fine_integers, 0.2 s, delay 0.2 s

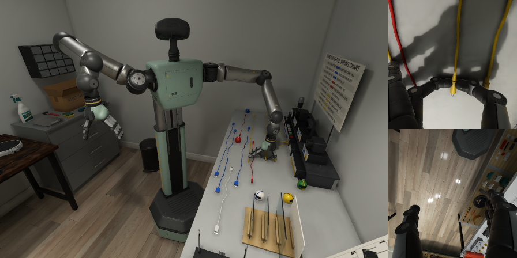R 269 -469 367, 0 0 -100, 42 91 0, 126, tips 0 -75 145, 23 74 147, 0 74 147, -23 74 147. L 456 431 -1, -5 -3 -100, 77 64 -5, 3, tips 0 14 127, 23 -98 133, 0 -7 129, -23 -99 132. Base. Camera 1088 -478 764, -77 44 -46, 51 86 -2
26920,-46920,36675,-6793,-30626,-18,12610,0,-7532,14508,2303,7365,14673,0,7365,14673,-2303,7366,14673,45636,43138,-137,-13194,-28146,673,283,0,1370,12661,2303,-9783,13336,0,-683,12888,-2303,-9923,13210,0,0,0

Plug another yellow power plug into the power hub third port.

26929,-46905,36684,-6795,-30634,2,12610,0,-7528,14510,2303,7360,14675,0,7360,14675,-2303,7360,14675,45606,43194,746,-13176,-28139,636,0,0,-795,11329,2303,-8715,13990,0,2311,10177,-2303,-8909,13993,-4,5,4
